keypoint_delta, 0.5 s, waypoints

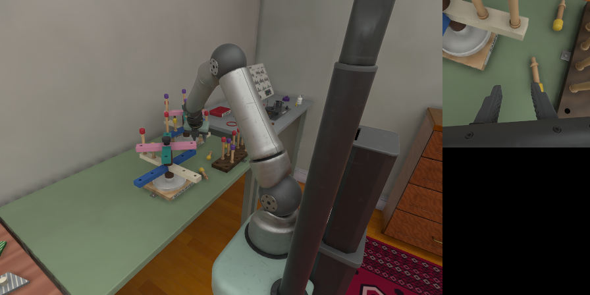R -88 496 1047, 9 85 51, 98 1 -18, 40. Base. Camera 618, 2 46 89, 100 -4 0

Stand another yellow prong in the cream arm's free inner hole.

R543577478498496506499494510 B500500500
